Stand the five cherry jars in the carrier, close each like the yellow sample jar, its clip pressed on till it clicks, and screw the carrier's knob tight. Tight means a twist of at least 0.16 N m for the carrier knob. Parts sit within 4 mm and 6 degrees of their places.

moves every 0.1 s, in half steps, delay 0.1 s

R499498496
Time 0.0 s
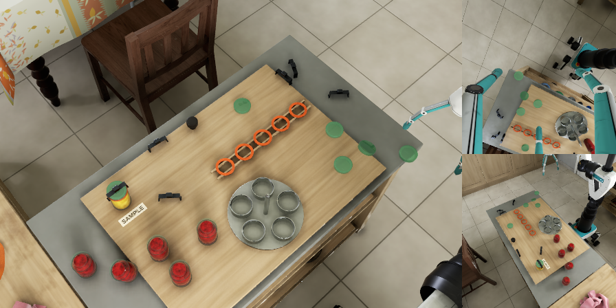C561 R637786419500600500423500436175t500404700i583548700m417548700e707711363

B501503500
B505511501
B511522502
B516533503
R487492492 B520542504
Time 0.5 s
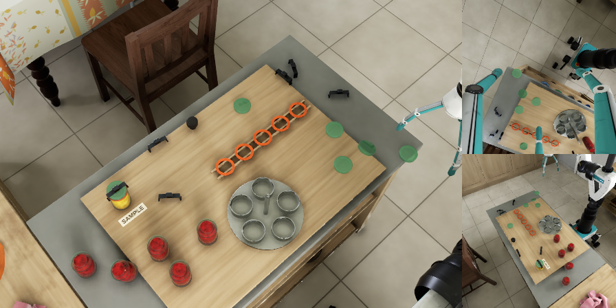C561 R631787418499600499423499436175t500404700i583548700m417548700e702711362

B523549505
B526554505
B527556505
B528556505
B527555506
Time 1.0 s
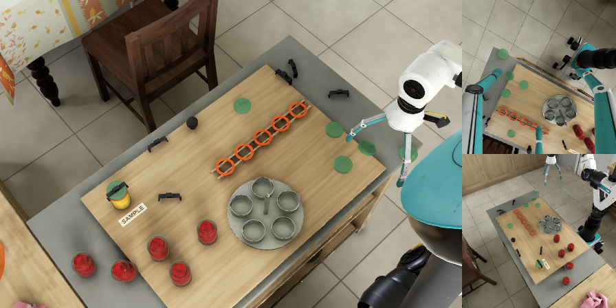C561 R596786409500600500424500435175t500404700i583548700m417548700e671710356

B525552505
B523547504
B519540504
B515531503
B510521502
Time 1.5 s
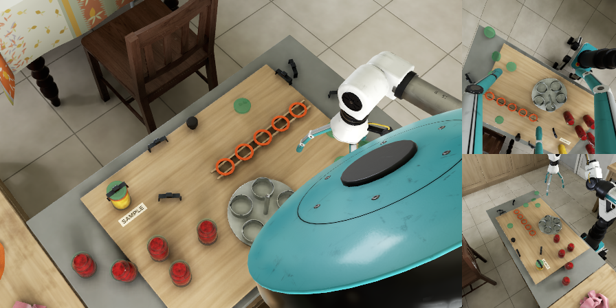C561 R566786402500600500425500433175t500404700i583548700m417548700e641711350

B505510501
hold
hold
hold
hold
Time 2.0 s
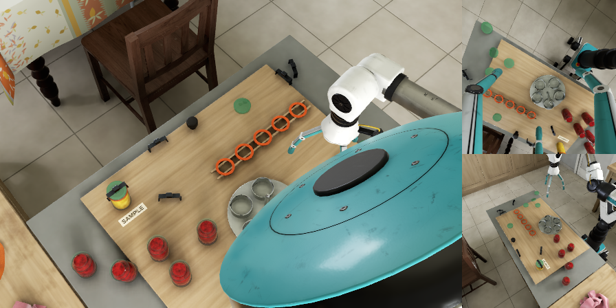C561 R563787402500600500426500433175t500404700i583548700m417548700e635712349

hold
hold
hold
hold
hold
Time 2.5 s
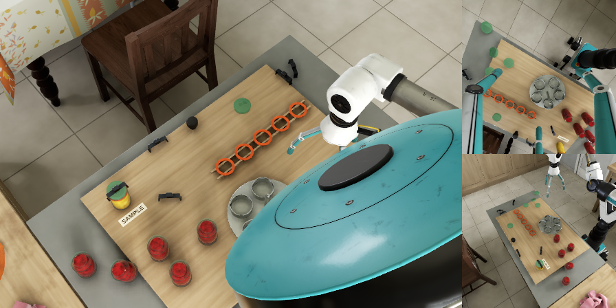C561 R562786401500600500426500433175t500404700i583548700m417548700e634711348

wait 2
R499498498
R500500500499502503500
R501502504499502506500
R500504507498504508500e520532515
R501506512498504511500
R500508514494506513500e528548524
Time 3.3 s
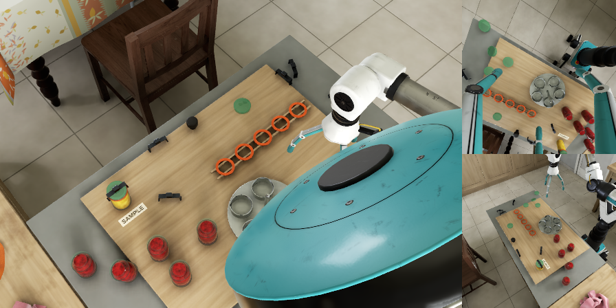C561 R562787403497600499425497434175t500404700i583548700m417548700e636713349

R499510517494506516500e529552526
R496514519492506517500e531560532
R494518521492506517500e531566535
R491522523492506520500e528574539
R486526526490506521500e528582542
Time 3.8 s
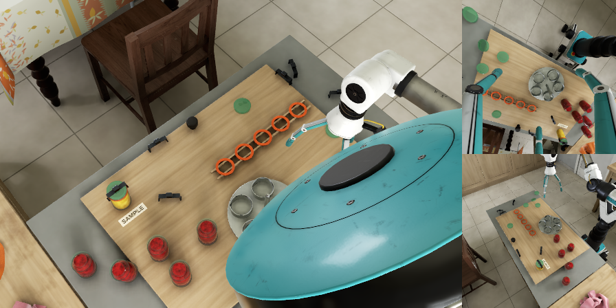C561 R561790407485599494423485438175t500404700i583548700m417548700e642723354

R482530527488506522500e524590547
R476534528487506523500e518596553
R468538528485506524500e512604557
R460542529483504526500e504606560
R450544529482502524500e493608565
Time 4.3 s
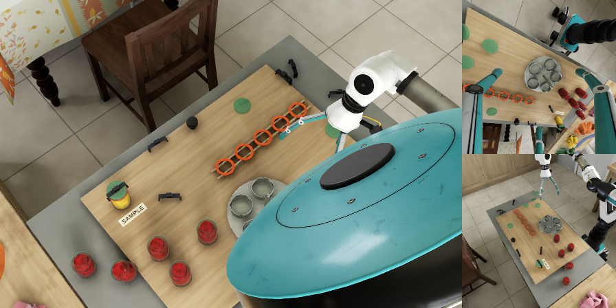C561 R555797412468594486425466444175t500404700i583548700m417548700e646741364

R438546527481502522500e481608568
R426546523481500522500e470610571
R414546519480496521500e458610574
R401546514480494521500
R389544507481492518500
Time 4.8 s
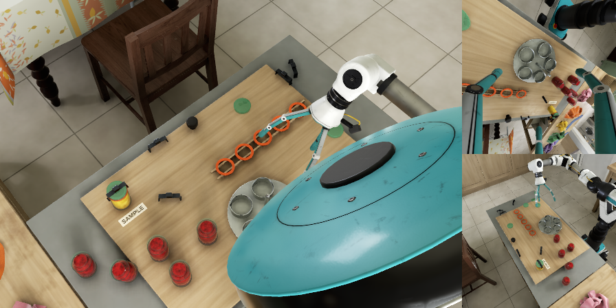C561 R541806418453584474432447450175t500404700i583548700m417548700e642764379

R377540500481490515500e417592574
R367534493483486514500e401582576
R355528484483484511500e389566575
R345524474484482508500e376560571
R340518465487480506500e364550567
